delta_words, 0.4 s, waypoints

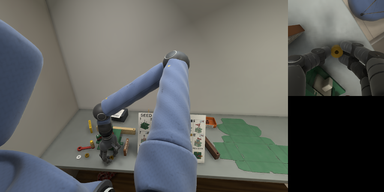R -213 776 547, 0 100 1, -72 1 -70, 16, tips 0 -21 177, 15 18 178, -15 16 178. Base. Camera 798, 0 51 86, 100 1 0

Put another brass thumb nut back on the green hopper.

R down 2 near 1 tipaway 0 close 16t500512496i500491497m500492497 B500500500
